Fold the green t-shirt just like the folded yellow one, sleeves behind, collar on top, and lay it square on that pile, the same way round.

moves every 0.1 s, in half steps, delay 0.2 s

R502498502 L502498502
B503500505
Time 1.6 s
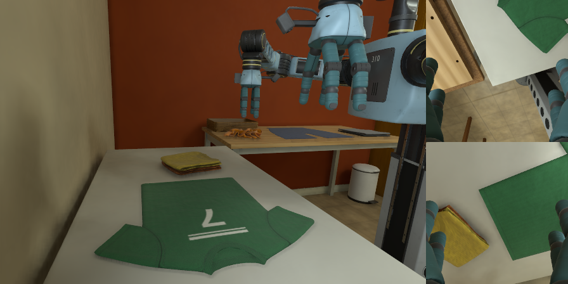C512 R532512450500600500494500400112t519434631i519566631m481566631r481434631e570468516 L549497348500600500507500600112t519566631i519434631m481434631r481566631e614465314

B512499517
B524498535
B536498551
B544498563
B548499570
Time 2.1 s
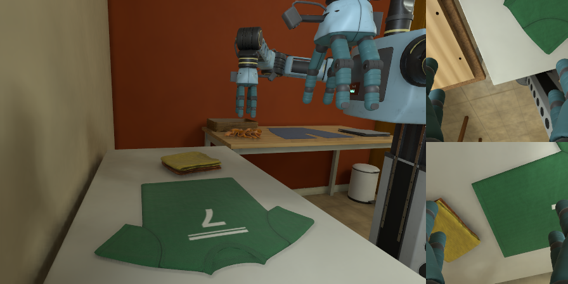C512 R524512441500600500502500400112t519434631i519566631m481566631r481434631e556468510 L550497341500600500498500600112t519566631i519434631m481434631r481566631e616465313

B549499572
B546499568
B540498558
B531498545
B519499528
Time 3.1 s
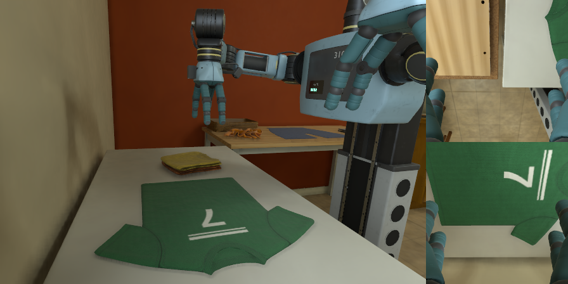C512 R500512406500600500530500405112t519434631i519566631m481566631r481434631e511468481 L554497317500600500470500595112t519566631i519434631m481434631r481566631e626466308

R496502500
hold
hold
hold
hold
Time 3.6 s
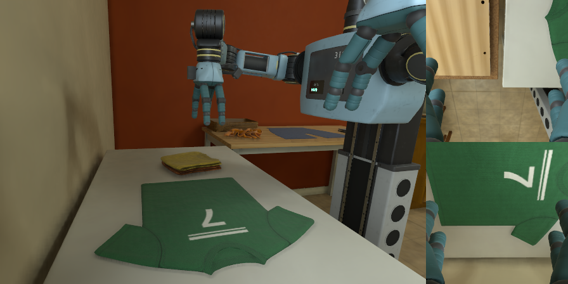C512 R500512405500600500530500405112t519434631i519566631m481566631r481434631e511468481 L553497316500600500470500595112t519566631i519434631m481434631r481566631e625465308

hold
R502506510500494500500t500502500i500498500m500498500r500502500 L498508510500506500500t500498500i500503500m500503500r500498500
R505514516500486500500t500512500i500488500m500488500r500512500 L497518518500514500500t500488500i500512500m500512500r500488500
R505520524500480500500 L495526526500520500500t500488500i500512500m500512500r500488500
R507524528500476500500t500511500i500489500m500489500r500511500 L493532530500524500500t500489500i500511500m500511500r500489500
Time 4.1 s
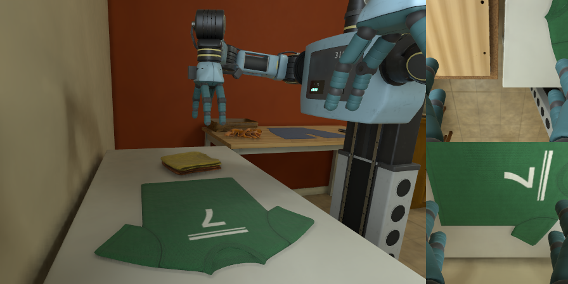C512 R500513406500600500533500406109t519438631i519563632m481563632r481437632e511468482 L552499317500600500472500596109t519563631i519437631m481437631r481563631e625465308

R506528532500474500500t500511499i500490499m500490499r500510499 L492536532500526500500t500489500i500511500m500511500r500489500
R508530532500472500500t500511500i500489500m500489500r500511500 L490540535500528500500t500489500i500511500m500511500r500489500
R508534536500470500500t500511500i500489500m500489500r500511500 L490542537500530502500t500489500i500511500m500511500r500489500
R510536538500468500500t500512500i500488500m500488500r500512500 L490544539500532502500t500489500i500511500m500511500r500489500e488508497
R508538540500466500500t500510500i500489500m500489500r500511500 L490546541500536502500t500490500i500511500m500511500r500489500
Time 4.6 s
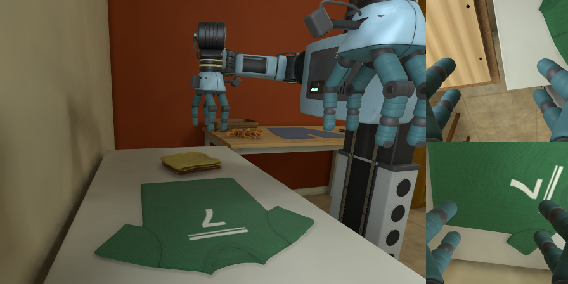C512 R501520413500600500552500415070t519458631i519544631m481544631r481456631e510472488 L550507324500600500493500600070t519542631i519456631m481456631r481544631e624465308

R508538540500464500500t500505500i500496500m500496500r500504500 L488550543500536500500t500496500i500504500m500504500r500496500
R508540542500462500500t500503500i500495500m500495500r500505500 L486552545500538500500t500497500i500504500m500504500r500496500
R510540544500460500500t500504499i500495499m500495499r500505499 L486554547500538500500t500497499i500504499m500504499r500496499
R510542546500460500500t500510499i500485498m500485498r500515498 L486554549500540500500t500489498i500516497m500516497r500485497
R510542546500460498500t500503499i500495499m500495499r500505499 L486556549502542502500t500496499i500506499m500506499r500494499
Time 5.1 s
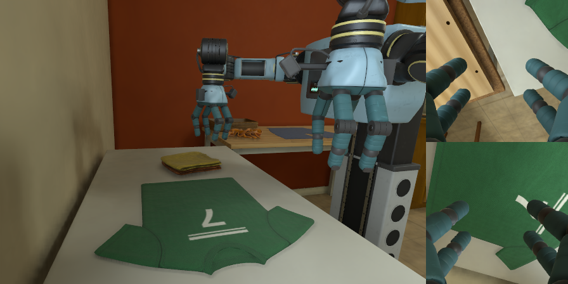C512 R502527420500600500571500430053t519466631i519536631m481536631r481464631e511476496 L547517332501600499517500599055t519535631i519464631m481464631r481537631e620465308

R510544546500460498500t500497500i500502500m500502500r500498500 L486556549502542502500t500502500i500499500m500499500r500501500
R508546546500458500500 L486556549502542502500i500494501m500494501
R510546546500458500500t500496501 L486558549500542500500t500504501
R510546546500458500500 L486558549500542500500
R510544546500458500500e512508535 L486558549500542500500
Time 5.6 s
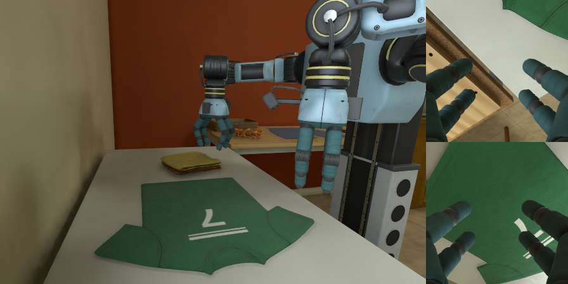C512 R504537429500600500589500454051t519466631i519533631m481533631r481467631e513480505 L544529342500600500546500589050t519534631i519467631m481467631r481533631e612464308

R510544546500458500500 L486556549500542502500e450512504
R510542546500460500500 L486556547502540502500
R510542544500460500500 L488554547502540502500
R510542542500462500500 L486554545502538502500
R508540542500462500500 L488552545500538502500
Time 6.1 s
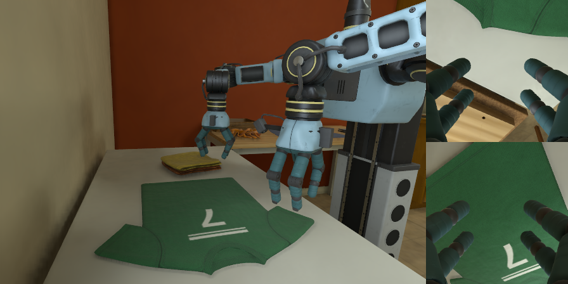C512 R506546438500600500598500482052t519466631i519534631m481534631r481466631e516482514 L541542352501600500570500571052t519534631i519466631m481466631r481534631e601465309

R508538540500464500500 L488550543500536500500
R508536540500466500500 L488548541500536500500
R510534536500468500500 L490546539500534502500
R510534534502468500500 L490544535500532502500
R507530530500470502500 L492540532500528502500
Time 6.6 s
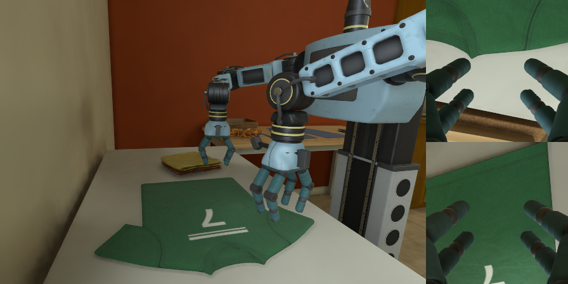C512 R507555446501600500600499508052t519466631i519534631m481534631r481466631e519484521 L538552360501600500586500550052t519534631i519466631m481466631r481534631e589467312

R507528528500472500500 L491536530502526500500
R505526528500476500500 L493532528502524500500
R505522524500480500500 L493528524500522502500
R505514516 L497518516500514502500
hold
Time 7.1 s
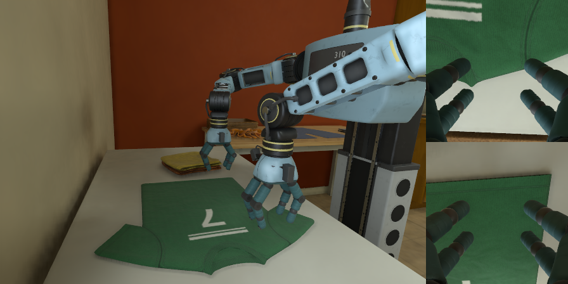C512 R508561452500600500596500528052t519466631i519534631m481534631r481466631e522485525 L536561367500600500595500532052t519534631i519466631m481466631r481534631e582471316

R502502502500498500500
R502500500 L502500500
hold
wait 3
R504498500
L502498500
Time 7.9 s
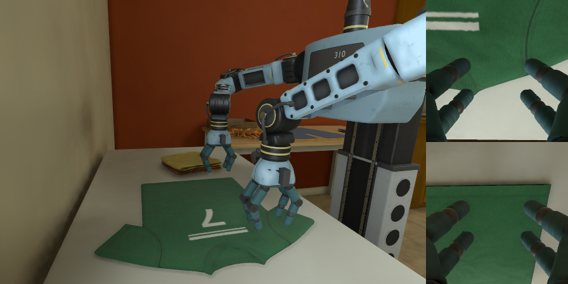C512 R508562453500600500595500530052t519466631i519534631m481534631r481466631e522486525 L535561367500600500595500530052t519534631i519466631m481466631r481534631e581471316

Le494492504
hold
hold
hold
hold
R498516500 L500516498
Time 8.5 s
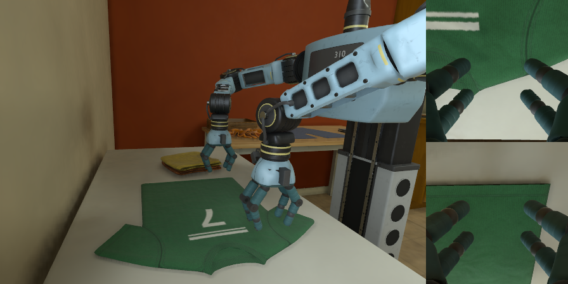C512 R509562453500600500595500530052t519466631i519534631m481534631r481466631e522485525 L535561367500600500595500530052t519534631i519466631m481466631r481534631e580470317

R494532498500500502500 L498534496
R494544498 L498546494
R496542500 L498544496500502500500
R500534500 L500534498
R502524502 L502524500
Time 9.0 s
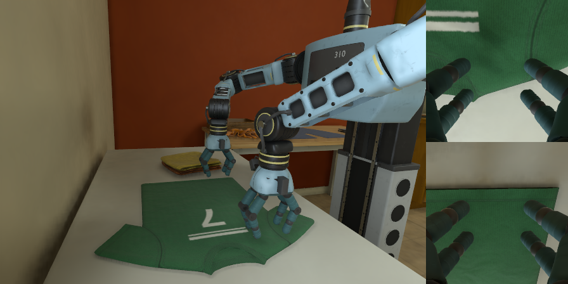C512 R507568453500600500595500530052t519466631i519534631m481534631r481466631e522488524 L535568366500600500595500530052t519534631i519466631m481466631r481534631e579473317

R502514500 L502514502
hold
hold
hold
hold
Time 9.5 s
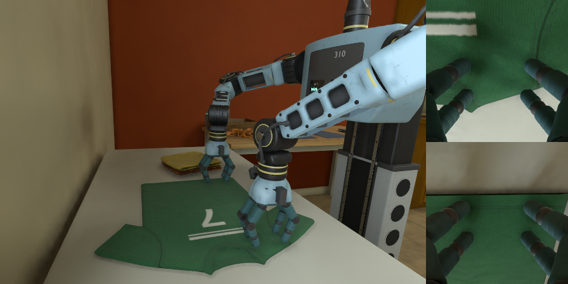C512 R508571453500600500595500530052t519466631i519534631m481534631r481466631e522489523 L535571367500600500596500529052t519534631i519466631m481466631r481534631e578475318

R502500502
R502502502 L502500500500498500500
R502504502 L502502500
R502504502 L502504500
R502504500 L502506500
R502504500 L502506500
R502506500 L502506500
L502506500
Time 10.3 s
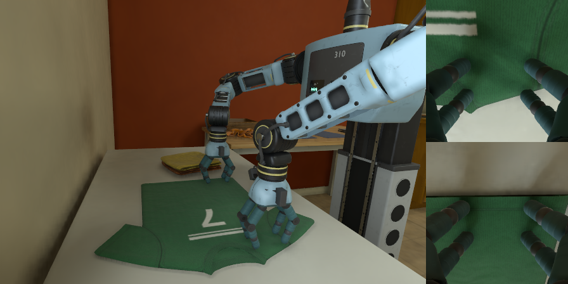C512 R508572453500600500595500530052t519466631i519534631m481534631r481466631e522490523 L535572367500600500595500530052t519534631i519466631m481466631r481534631e577475318

R502506500
L502504500
R502506500 L502506500e504512498
R502500500 L502498500e500502500
L502498500e496496502
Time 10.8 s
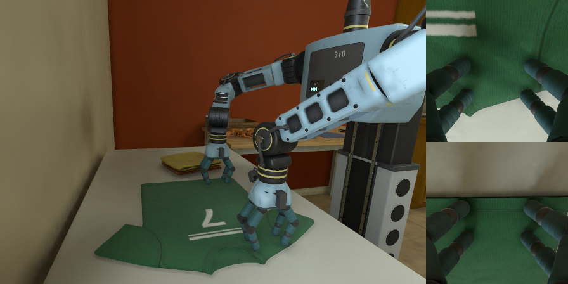C512 R508573453499600500595501530052t519466631i519534631m481534631r481466631e522490523 L535573366500600500595500530052t519534631i519466631m481466631r481534631e577476318

Rt500501500 Le496492502
Ri500500501m500500501
hold
hold
hold
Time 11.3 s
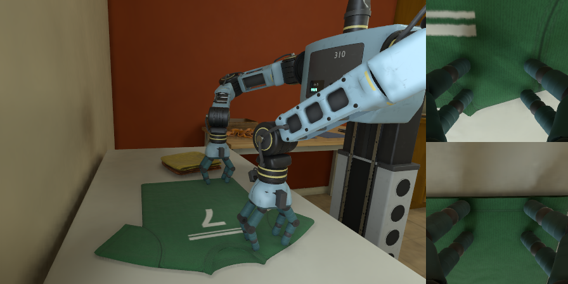C512 R508573453500600500595500530052t519466631i519534631m481534631r481466631e522490523 L535573366500600500595500530052t519534631i519466631m481466631r481534631e577476318

L502502500
R500502500 L502504500
R502504500500500500500
L502506500
hold
Rm500501500 L502504500
Ri500501499
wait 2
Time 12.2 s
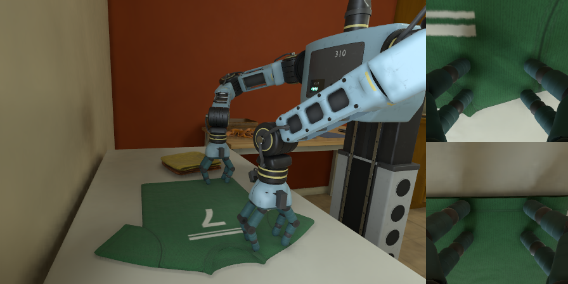C512 R508573453500600500595500530052t519466631i519534631m481534631r481466631e522490523 L535573366500600500595500530052t519534631i519466631m481466631r481534631e577476318

R502504502i500499500m500499499r500501500 Lt500499500i500501500m500501500r500499500
Rt500509498i500487498m500486497r500513498 Lt500491499i500514498m500514498r500486498
Rt500517496i500475494m500475493r500525494 Lt500482496i500526493m500526493r500474493
R500504500t500522494i500468490m500468490r500532490 Lt500477494i500533489m500533489r500467489
Rt500516496i500477493m500477493r500523493 L500504500i500523492m500523492r500477492
R502502500t500508500i500491499m500491499r500509499 Lt500492499i500509499m500509499r500491499
Rt500501502i500502503m500499502r500501502 L502502500t500499502i500498504m500501503r500499503
Rt500499503i500505505m500502503r500499503 Lt500501502i500495504m500498503r500502503
